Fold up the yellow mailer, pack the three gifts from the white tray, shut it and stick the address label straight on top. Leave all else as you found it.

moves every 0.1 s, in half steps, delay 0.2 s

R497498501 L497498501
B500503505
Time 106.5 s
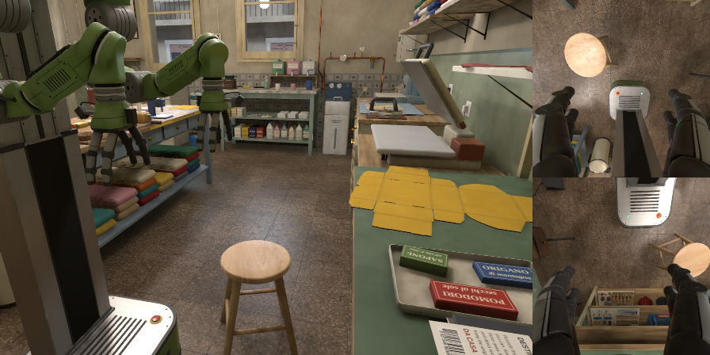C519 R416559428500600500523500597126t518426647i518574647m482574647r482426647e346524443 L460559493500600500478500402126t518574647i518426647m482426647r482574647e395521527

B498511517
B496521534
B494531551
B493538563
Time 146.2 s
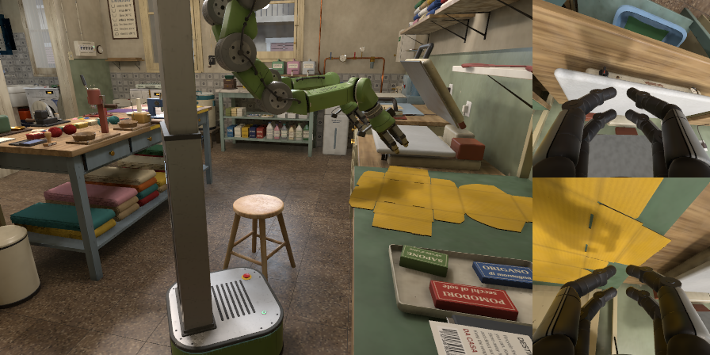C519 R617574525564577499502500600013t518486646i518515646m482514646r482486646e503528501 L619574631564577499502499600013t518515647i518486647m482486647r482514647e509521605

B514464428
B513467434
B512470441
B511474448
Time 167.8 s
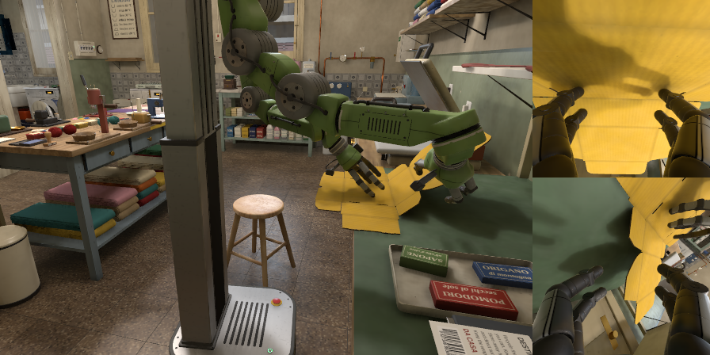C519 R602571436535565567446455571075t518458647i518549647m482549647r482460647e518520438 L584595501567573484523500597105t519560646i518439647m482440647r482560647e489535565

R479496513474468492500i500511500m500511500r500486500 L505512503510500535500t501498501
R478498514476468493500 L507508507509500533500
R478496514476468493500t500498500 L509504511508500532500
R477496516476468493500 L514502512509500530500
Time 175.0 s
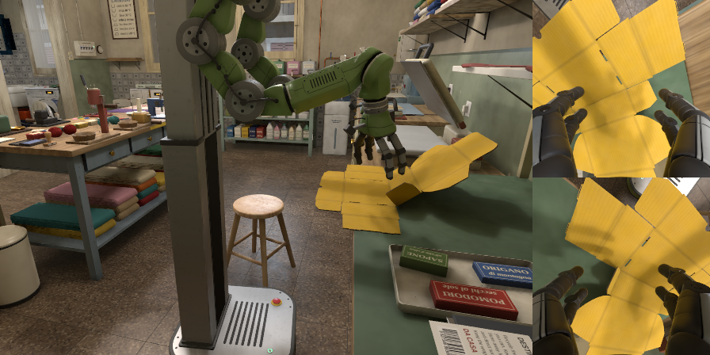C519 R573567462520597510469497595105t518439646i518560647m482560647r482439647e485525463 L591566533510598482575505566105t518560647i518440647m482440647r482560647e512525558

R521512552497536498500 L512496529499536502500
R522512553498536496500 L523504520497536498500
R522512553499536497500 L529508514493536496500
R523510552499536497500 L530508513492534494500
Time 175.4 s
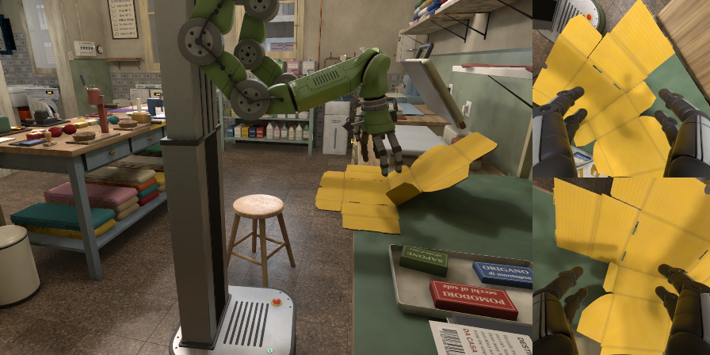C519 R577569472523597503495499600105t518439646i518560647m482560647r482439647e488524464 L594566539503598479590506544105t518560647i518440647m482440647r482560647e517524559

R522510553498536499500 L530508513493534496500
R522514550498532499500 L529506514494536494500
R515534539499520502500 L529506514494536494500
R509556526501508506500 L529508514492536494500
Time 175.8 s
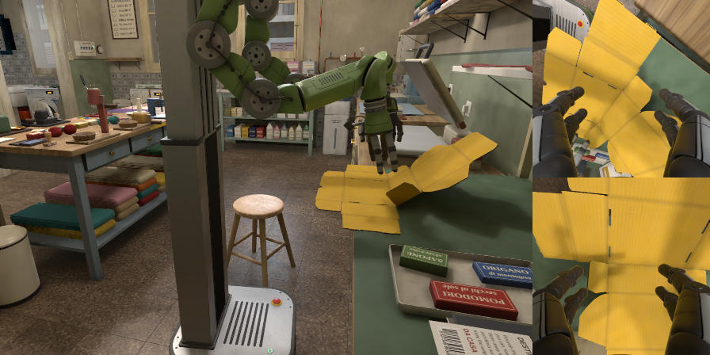C519 R582571481523597496517500599105t518439646i518560647m482560647r482439647e492524466 L599567541500597474597506522105t518560647i518440647m482440647r482560647e523524560

R507568519503502507500 L529508514492536494500
R507568519503500507500 L529506514493536496500
R507568519503498507500 L528506512494534494500
R506564516503498507500 L527510511493532496500
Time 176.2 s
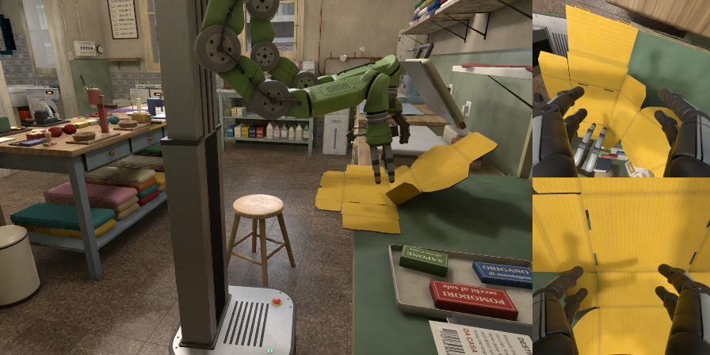C519 R584584487518598495524500597105t518439646i518560647m482560647r482439647e499525468 L606569545495595469600503493105t518560647i518440647m482440647r482560647e533522562

R502546511 L514530497495520497500
R499526504 L501550484499508497500
R497514501 L491562474
R497512498 L489562473
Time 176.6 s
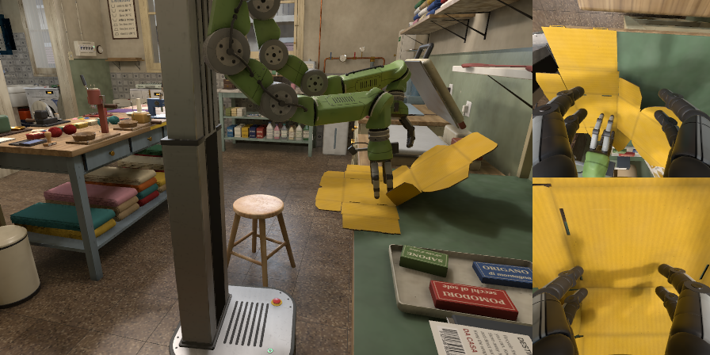C519 R586595490515599496523500597105t518439646i518560647m482560647r482439647e502527470 L610576544492594466597500477105t518561647i518440647m482440647r482560647e538522563

R497514498 L491562474
R498514499 L492560476
R498510499 L496538485
Ri500501500
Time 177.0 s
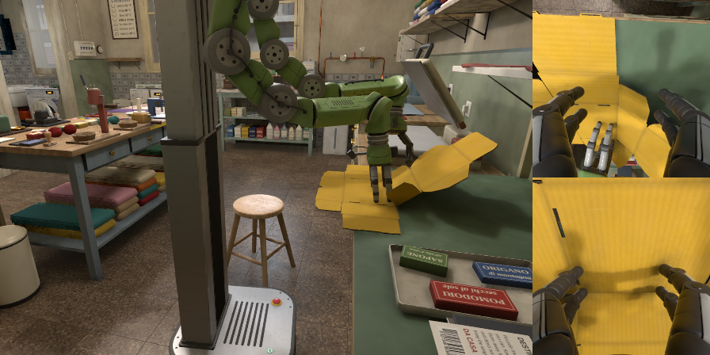C519 R586597490515599497523499597105t518439646i518560647m482560647r482439647e502527470 L609589539492594467597500477105t518561647i518440647m482440647r482560647e537525561

L500500500
hold
L497500501
L486498500
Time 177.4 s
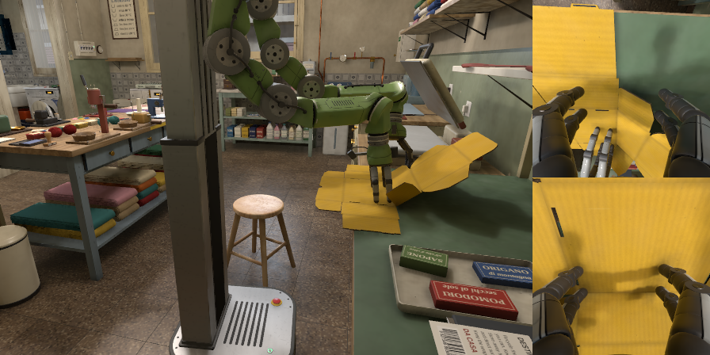C519 R586597490515599497522499597105t519439646i518560646m482560647r482439647e503527470 L608591539492594467597500477105t518561647i518440647m482440647r482560647e536525561

L470496502
L462498503
Rt500500501i500502501 L461498505r500498500
L461498505
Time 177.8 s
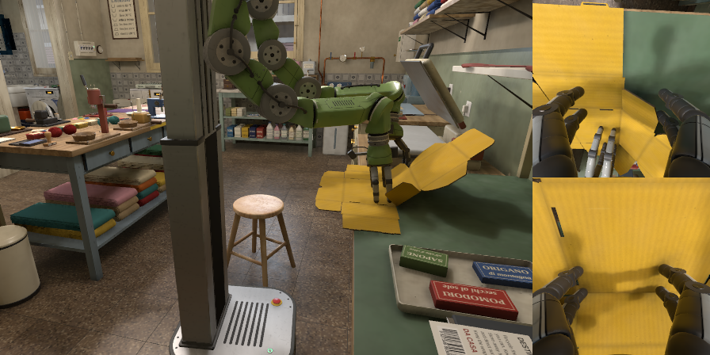C519 R586597490515599497522499597105t519439646i518560646m482560647r482439647e503527470 L604590539493594467597499478105t518561647i518440647m482440647r482563647e531528561

L461498505
Ri500502500 L463496504
L465494503r500496501
Rt499500500 L466492501
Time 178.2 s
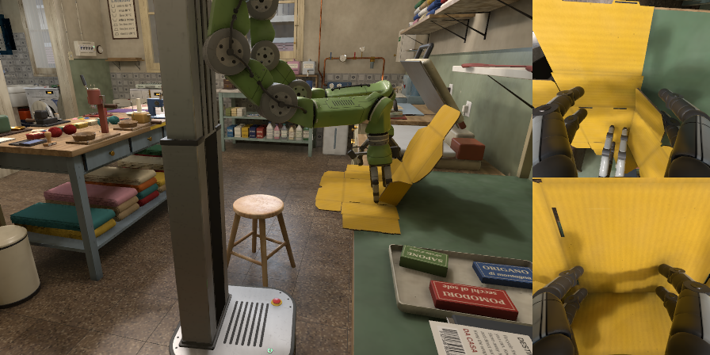C519 R586597490515599497522499597105t519439647i518560647m482560647r482439647e503527470 L596589541493594467597499478105t518561647i518440647m482440647r482563646e524530561

Ri500503500 L467492499r500495501
L465488491
L466486482r500495501
L478486476r500495501
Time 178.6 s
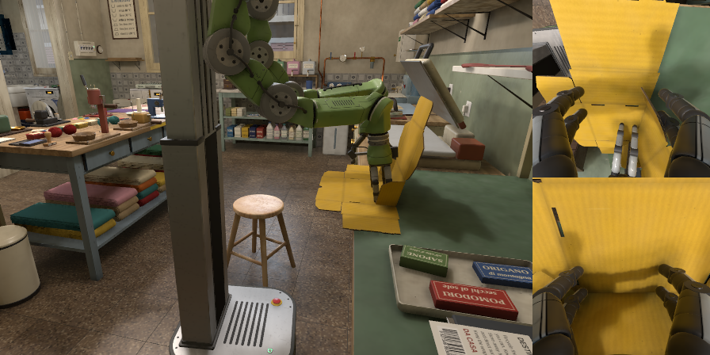C519 R586597490515599497522499597105t518439647i518560647m482560647r482439647e503527470 L589588540493594467598500478105t518561647i518440647m482440647r482562646e517532561

Rt500500499i500503499 L491490474
L497490472
L499490473
L499492473
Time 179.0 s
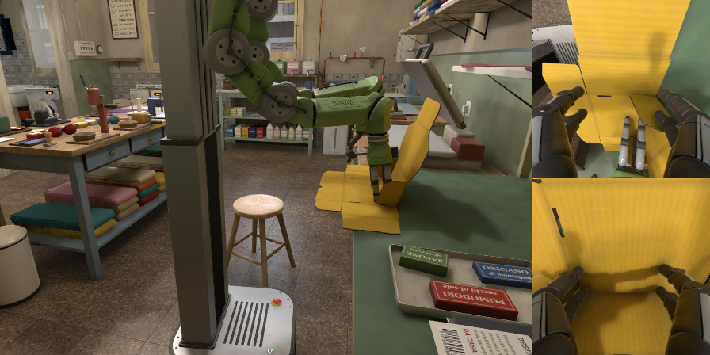C519 R586597490515599497523499597105t518439646i518561646m482560647r482439647e503527470 L586586535493594467598500478105t518561647i518440647m482440647r482560647e514532560

L502494472
Rt500500501 L504498472
L506498473r500499500
L508502469
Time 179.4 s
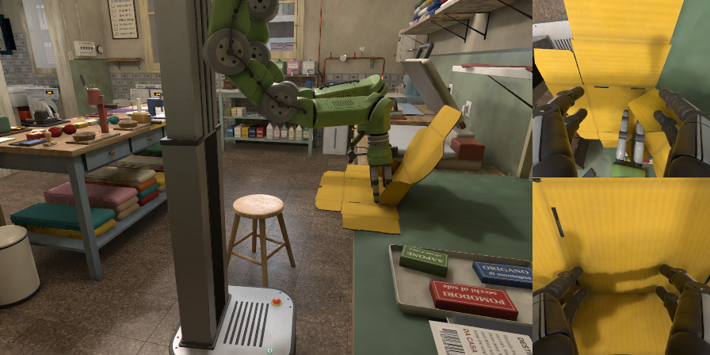C519 R586597490515599497523499597106t518439646i518561646m482560647r482439647e503527470 L587584530493594467598500478105t518561647i518440647m482440647r482558647e515531559

L510506471r500501500
Ri500503501 L507502497
L503494531r500502500
L500490550
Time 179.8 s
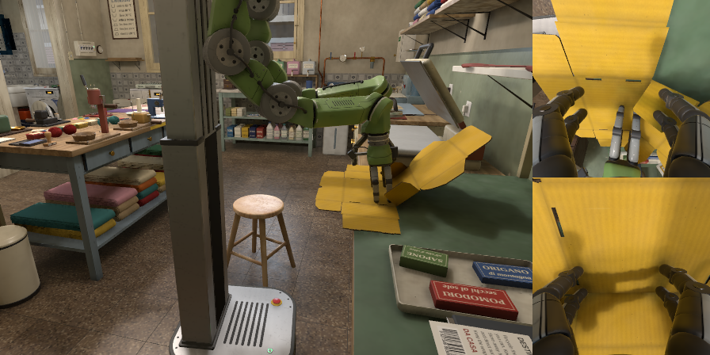C519 R586597490515599497523500597106t518439647i518561646m482560647r482439647e503527470 L589585526492594467597500478105t518561647i518440647m482440647r482559647e517531558

Ri500502500 L502492554r500502500
L517500554
L529502553500498500500
L515484539502486501500
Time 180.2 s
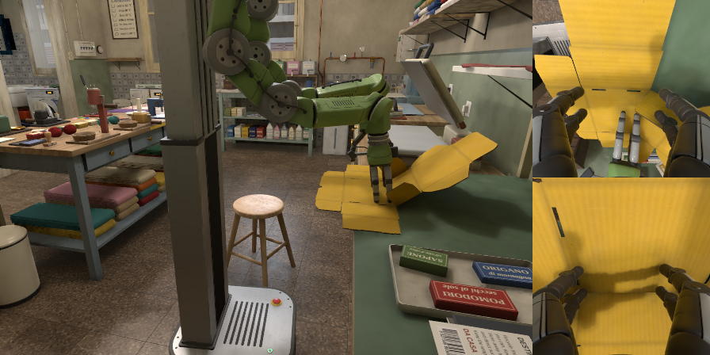C519 R586597490515599497523499597106t518439647i518561647m482560647r482439647e503527470 L589584535493594467597500478105t518561647i518440647m482440647r482560647e517531560

L491460521503472499500e476502503
Ri500502500 L474446509504462501500e457506500
R494504498 L473446504504460501500
R486484496498500496500 L488452497503462502500
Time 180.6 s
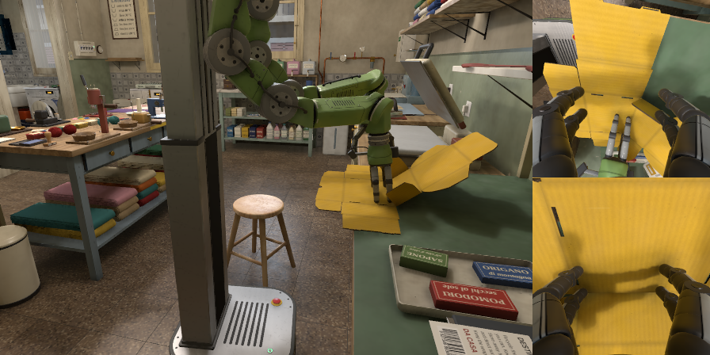C519 R586597490515599497522499597106t519439647i518561647m482560647r482439647e503527470 L591579542497594467600500490105t518561647i518440647m482440647r482561647e518530562

R478460493499500494500 L505460489501464506500
R476440493497500493500i500499500 L513462484502466508500
R474438492497500493500i500498500 L513462484503466507500
R472438491497500493500 L511462483503464507500
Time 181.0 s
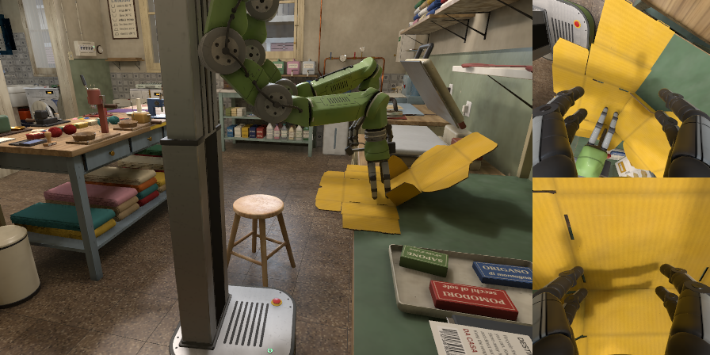C519 R583592489517598497523499597108t518439647i518563647m482560647r482439647e499527469 L590570541504595469598502518105t518561647i518440647m482440647r482561647e513529561

R472438491499500494500 L511462483501464506500
R473436494499500494500 L513464484501464506500
R475436491498500496500 L511464483501464506500
R482434473498500496500 L504466479502462504500
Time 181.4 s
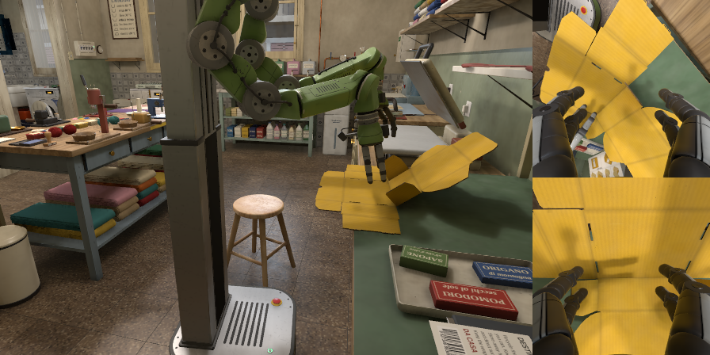C519 R577577487523597495523499597106t518439647i518561647m482560647r482439647e490525466 L594561538507596472589506545105t518561647i518440647m482440647r482561647e516525560

R488432453499500494500 L499468473501462503500
R490432443497500493500e481492492 L494468469500462500500
R489432440497502493500e484494494 L492468468498460499500
R491430441497502493500 L492468468498460499500
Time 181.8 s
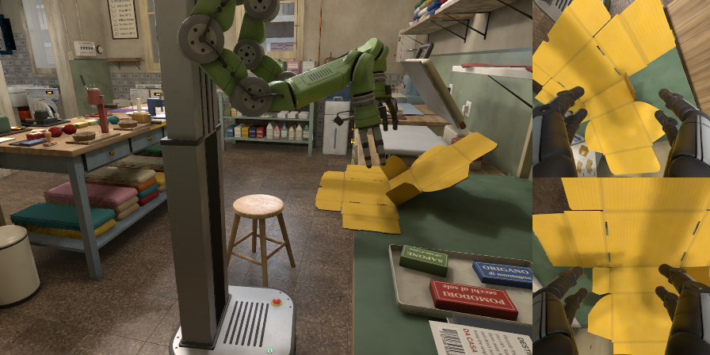C519 R574564479527596494522500597106t518439647i518561647m482560647r482439647e485522464 L594555533512596476574508567105t518561647i518440647m482440647r482561647e515522558

R491430441497500493500 L492470468499460502500
R491430441497500493500 L495470468499460502500
R492434447497500493500 L494472472499464502500
R494458465 L495480482500476500500
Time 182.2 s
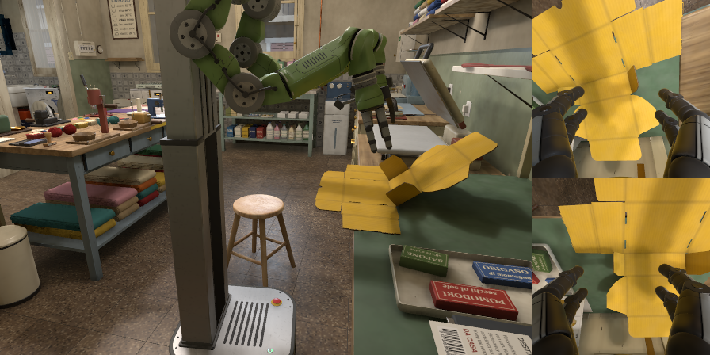C519 R573551469531595493523500597106t518439647i518561647m482560647r482439647e483521463 L593549527518596479554508584105t518561647i518440647m482440647r482561647e513520557

R497484486 L496492492
hold
hold
hold
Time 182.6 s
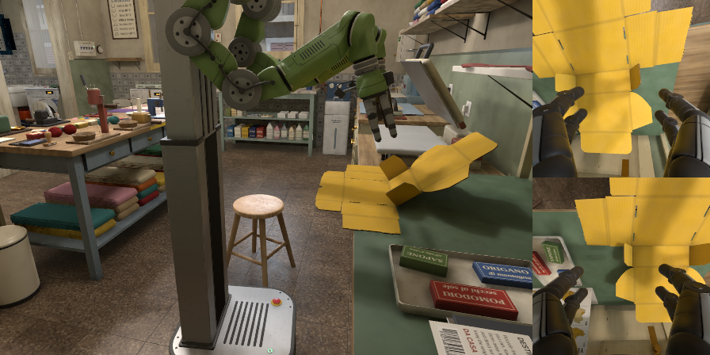C519 R572544463533594492523500597106t518439647i518561647m482560647r482439647e482518463 L593546524521596482541508591105t518561647i518440647m482440647r482561647e513518555

hold
hold
L497500501
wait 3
B497501499
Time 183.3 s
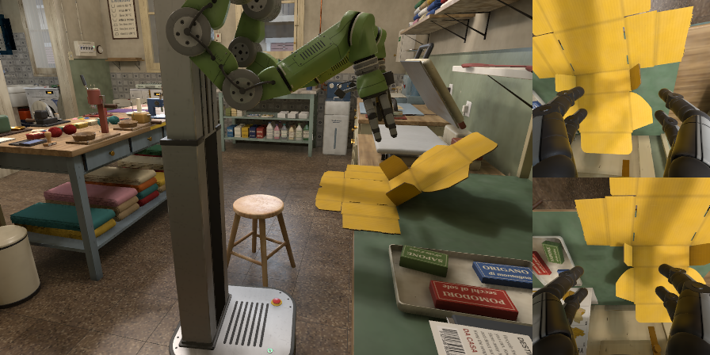C519 R572544463533594492523500597106t518439647i518561647m482560647r482439647e482518463 L593546524521596482542508591105t518561647i518440647m482440647r482561647e513518555

B488505497
L494498501 B476510494
B463516491
B453521488
B445524486
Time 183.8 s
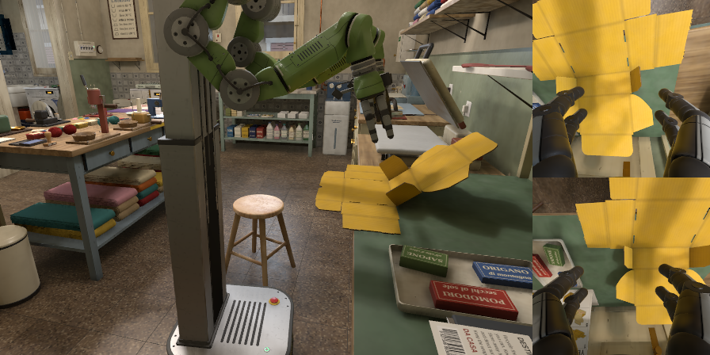C519 R567545464533594492524500597106t518439647i518561647m482560647r482439647e473518468 L588547525520596482543508590105t518561647i518440647m482440647r482561647e505518560

L494496506498500499500 B440526485
B439526485
B443525485
L506502499 B448523486
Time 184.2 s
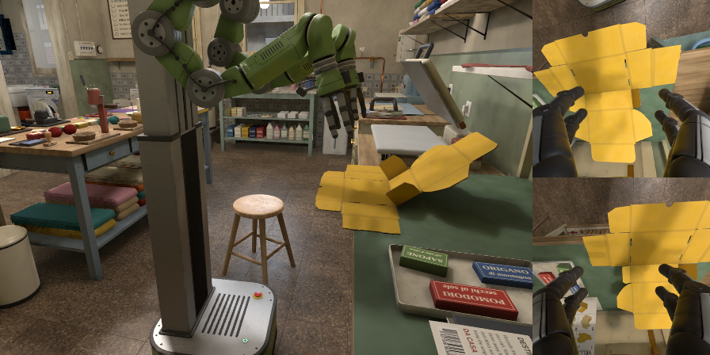C519 R542543474533594490528500596106t518439647i518561647m482560647r482439647e449518481 L565546534520596480546508588105t518561647i518440647m482440647r482561647e485518571

B456519489
B467514492
B480509495
hold
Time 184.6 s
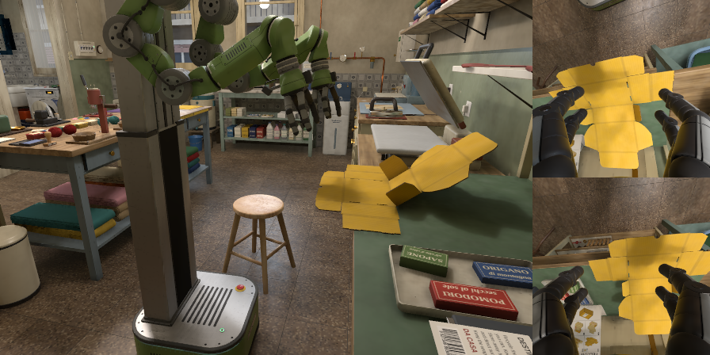C519 R521544483533594489531500595106t518439647i518561647m482560647r482439647e431518492 L547546542519596480549509586105t518561647i518440647m482440647r482561647e470518581

hold
hold
hold
hold
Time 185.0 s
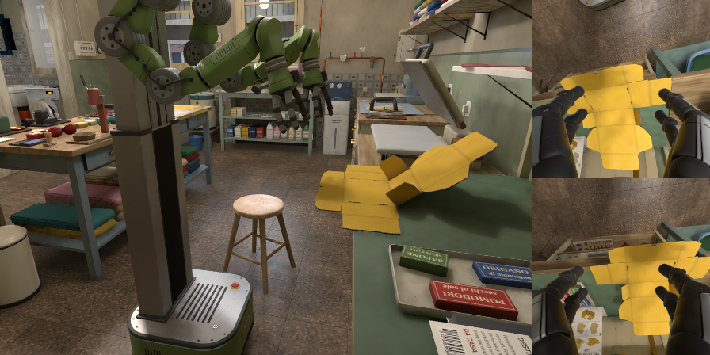C519 R518544484532594489532500595106t518439647i518561647m482560647r482439647e429518493 L545546543519596480550509586105t518561647i518440647m482440647r482561647e468518582

hold
hold
hold
hold
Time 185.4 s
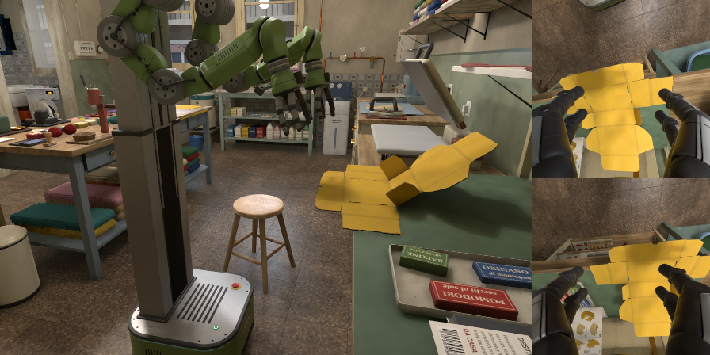C519 R519544484532594489532500595106t518439647i518561647m482560647r482439647e429518493 L545546543519596480550508586105t518561647i518440647m482440647r482561647e468518582

hold
hold
R497502501 L497502501
R496510502e500514500 L494510501e500514500
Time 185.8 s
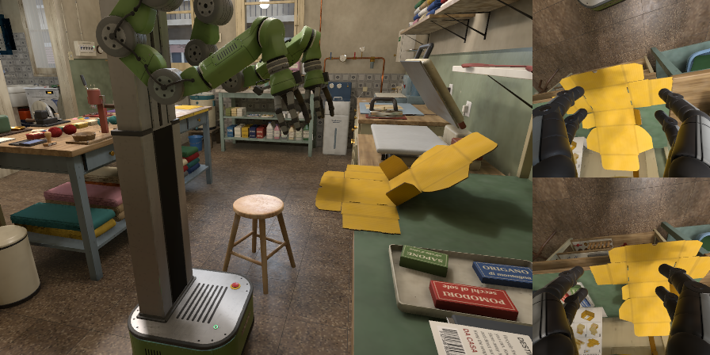C519 R519544484532594489532500595106t518439647i518561647m482560647r482439647e429518493 L545547543519596480550508586105t518561647i518440647m482440647r482561647e468518582

R496524502e500526500 L496524502e500526500
R497536501e500538500 L497536501e500538500
R500546500e500544500 L500546500e500544500
R500554500e498550499 L500554500e499550502
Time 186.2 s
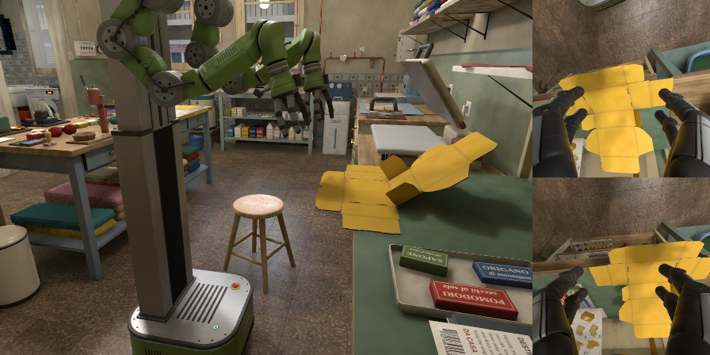C519 R518548484532594489532500595106t518439647i518561647m482560647r482439647e429523493 L545550543519596480550508586105t518561647i518440647m482440647r482561647e468523582

R497552501e498550499 L500552500e500550500
R496548499e498548499 L497548501e500550500
R497548501e500548500 L497548501e500550500
R497548501e502548501 L497546501e500548500
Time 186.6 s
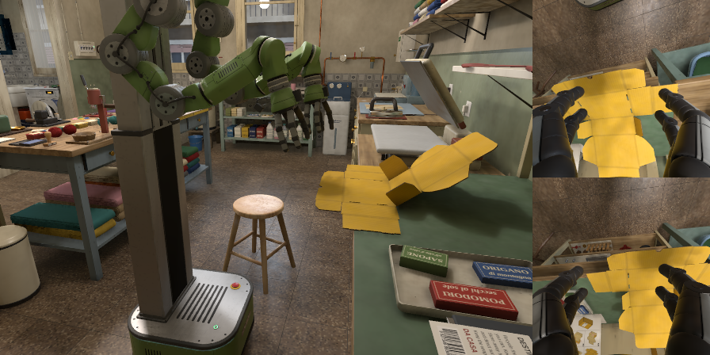C519 R519558484532594489532500595106t518439647i518561647m482560647r482439647e428533493 L545561543519596480550508586105t518561647i518440647m482440647r482561647e468533582

R499546502e502548501 L497544501e500546500
R499544502e502546501 L497544501e500546500
R498544499e502546501 L497544501e500546500
R498544499e500546500 L500544500e500546500
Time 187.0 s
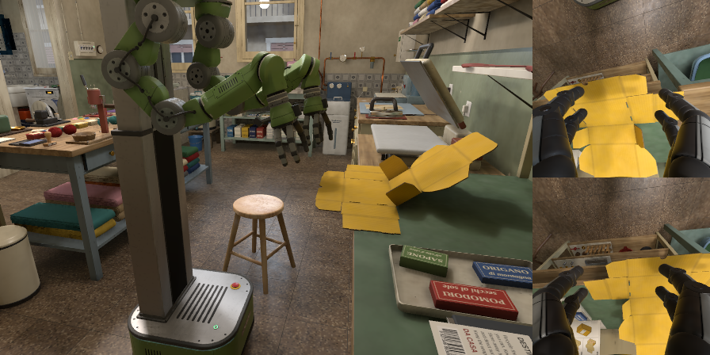C519 R519568484532594489532500595106t518439647i518561647m482560647r482439647e429543493 L545571543519596480550508586105t518561647i518440647m482440647r482561647e468543582

R497542501e500546500 L500542500e501544498
R497542501e500544500 L497542501e500544500
R497544501e500544500 L497544501e500544500
R499544502e500544500 L497544501e500544500
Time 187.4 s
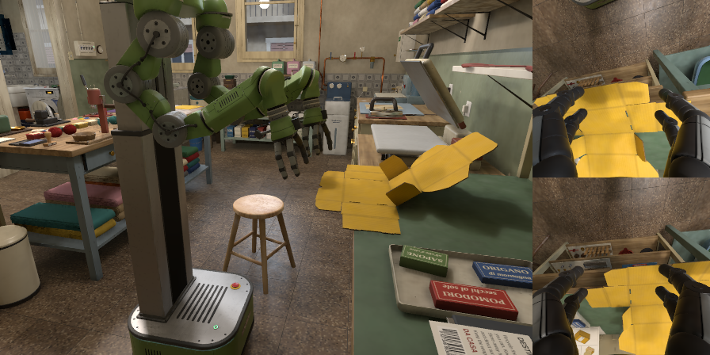C519 R519576484532594489532500595106t518439647i518561647m482560647r482439647e428550493 L545579543519596480550508586105t518561647i518440647m482440647r482561647e468550582

R499542502e502544501 L499542502e501544498
R500534500e504540501 L499534502e503540499
R498524499e504532501 L500522500e504532498
Re504518501 L498510499
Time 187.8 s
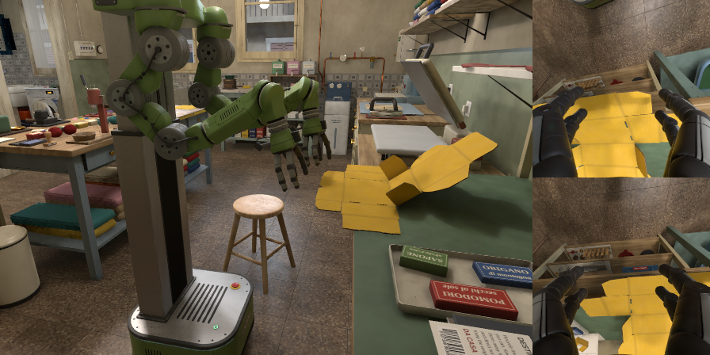C519 R519587484532594489532500595106t518439647i518561647m482560647r482439647e429561493 L545589543519596480550508586105t518561647i518440647m482440647r482561647e468561582

L497502501
hold
hold
hold
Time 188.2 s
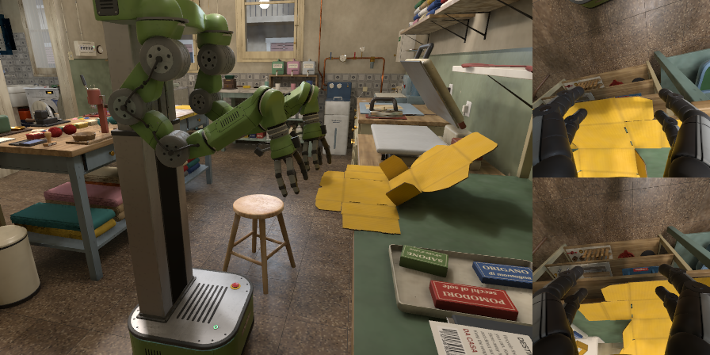C519 R519589484532594489532500595106t518439647i518561647m482560647r482439647e429563493 L545591543519596480550508586105t518561647i518440647m482440647r482561647e468563582

R542498506501498503500 L507484483499490490500t500498500i500502500m500501500r500499500
R584494510503496507500 L513470466499478480500t500492500i500507500m500506500r500493500
R608490512502496508500 L518462455498472474500t500488500i500511500m500510500r500489500
R609492510502496508500 L518462455498472474500i500512500m500510500r500489500
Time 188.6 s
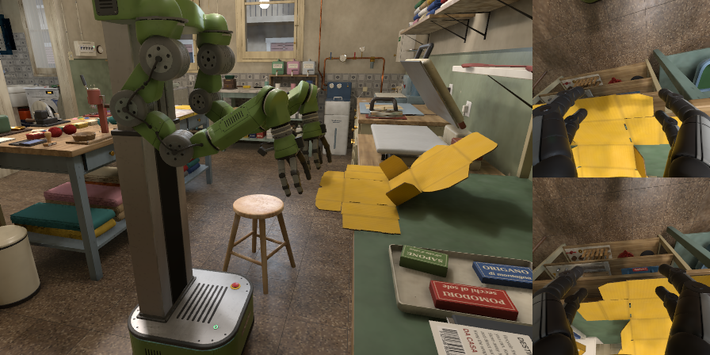C519 R524588485531594490531500595106t518439647i518561647m482560647r482439647e432563493 L546589541524595480546507588103t518560647i518440647m482440647r482560647e468564582

R608492512503496507500 L518460455498472474500t500494500i500512500m500510500r500489500
R606490510503496507500 L511468459498476474500t500496500i500512500m500511500r500489500
R605488512503496507500 L484506470493490471500t500496500i500505500m500511500r500489500
R606488510503496507500 L457548481489508466500t500494500i500505500m500504500r500495500
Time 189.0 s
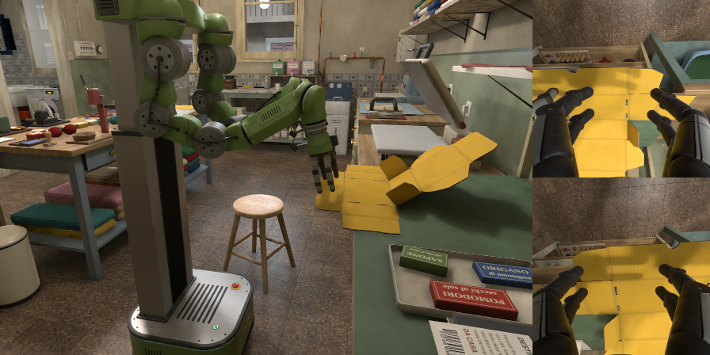C519 R549587487524597493528501596106t518439647i518561647m482560647r482439647e462555493 L551581531546588487527501596076t518548647i518456647m482454647r482545647e467565577

R607490513501496506500 L442572490487518465500t500493500i500504500m500505500r500496500
R607490513502496504500 L438574492487520465500t500501499i500505499m500505499r500495499
R605492512502496504500 L440574493489520466500t500491498i500520496m500521496r500480496
R600494509502496504500 L445572492489520466500t500496500i500501500m500501500r500499500
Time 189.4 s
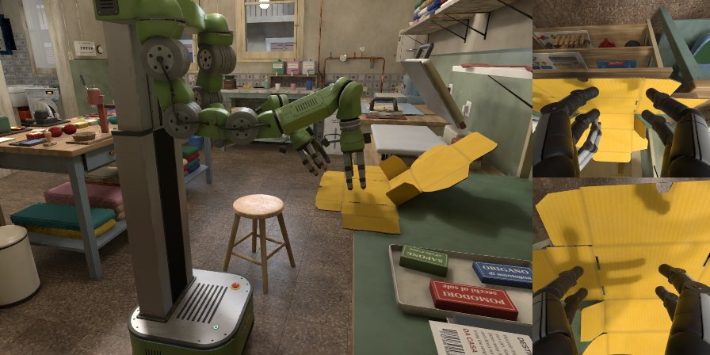C519 R568586489518598494525501597106t518439647i518561647m482560647r482439647e480546493 L543590527561576478533501594064t518541647i518461647m482460647r482539647e454573585

R566510506501498503500 L464564496488514468500t500488500i500510499m500510499r500490499
R525530502 L484554499485510468500t500501501i500491502m500491502r500510502
R500546500 L494548501485506468500i500493501r500507501
R496548499 L499544502486506471500
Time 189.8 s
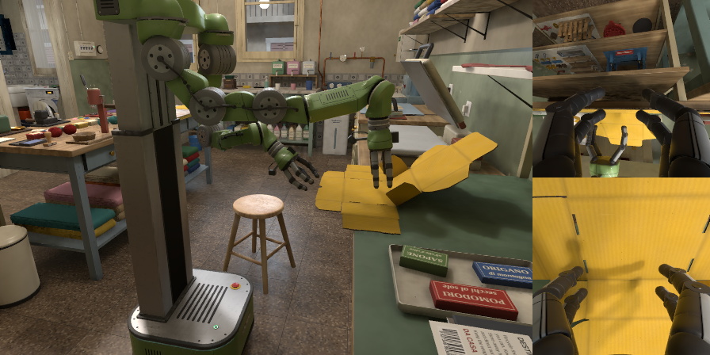C519 R585588490514599496523501597106t518439647i518561647m482560647r482439647e499533493 L535604526575556464544500590047t518533646i518471646m482471646r482529646e435577604

R497538501 L509530497491504482500m500496500
R497530501501500498500 L522514496496502492500
R500522500 L531502494
R498522499 L529498493
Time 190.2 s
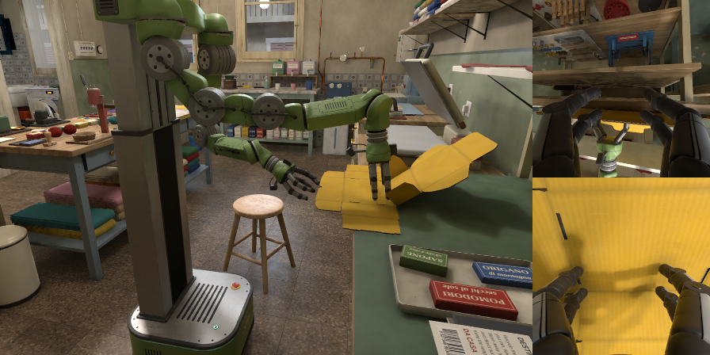C519 R585596490515599496523500597106t518439647i518561647m482560647r482439647e498537493 L537610525580543458546500589059t518538647i518463647m482463647r482537647e433578606

R497526498 L519496496
R497534498 L508500498
L503502499500500500500
R496536499i500499501
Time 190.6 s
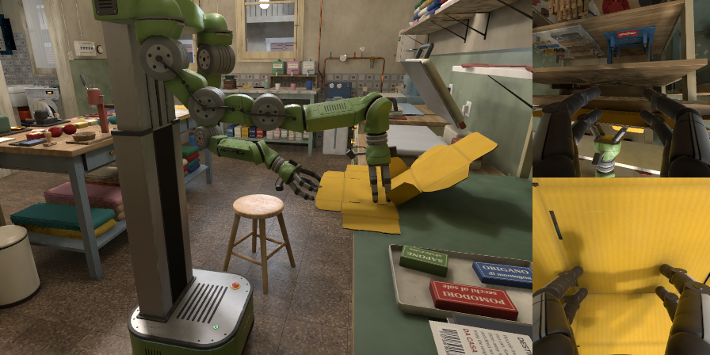C519 R585597490516599497523500597107t519439647i518562646m482560647r482439647e499537493 L541609524580542458546500589059t518538647i518463647m482462647r482537647e435578603

Ri500499501
hold
Rt500502500i500499501
hold
Rt500502501 L504502498
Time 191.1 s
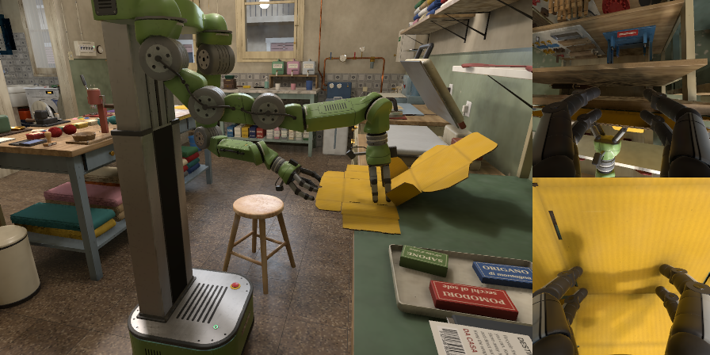C519 R585597491515599497523500597107t518438646i518561646m482560647r482439647e499536493 L541609524580542458546500589059t518538647i518463647m482462647r482537647e435579603

R497534498i500498502 L507502497
hold
L504502498
Rt500502501
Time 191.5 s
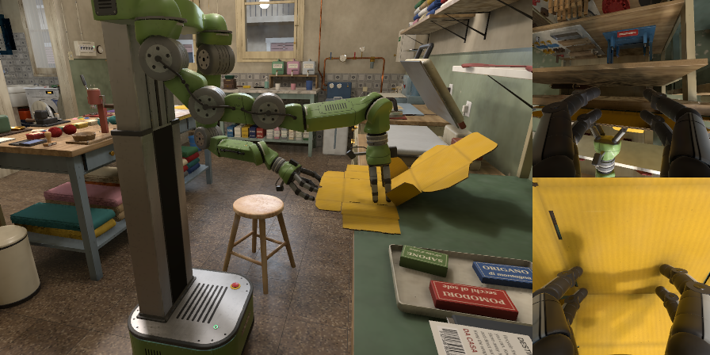C519 R585597490515599497523499597107t519438646i518561646m482560647r482439647e499536493 L542609524580542458546500589059t518538647i518463647m482462647r482537647e435579602

Rt500503501
L504496498
L504468498
Ri500497502 L506442499
Rt499503502 L512436496
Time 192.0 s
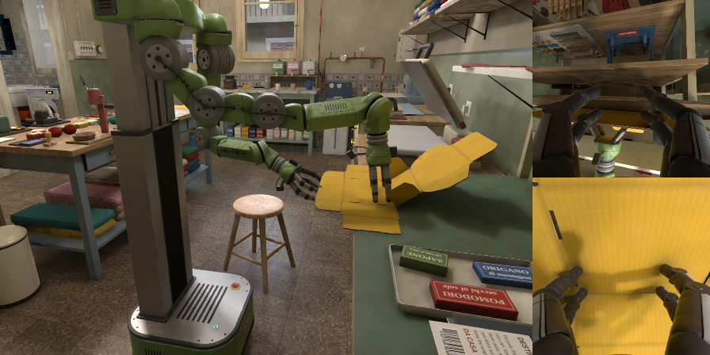C519 R585597490515599497523499597107t519439646i518562646m482560647r482439647e499536493 L542607524580542458546500589059t518538647i518463647m482462647r482537647e435578602

L519442493
L527448492
L534454492
L543464490r500501499
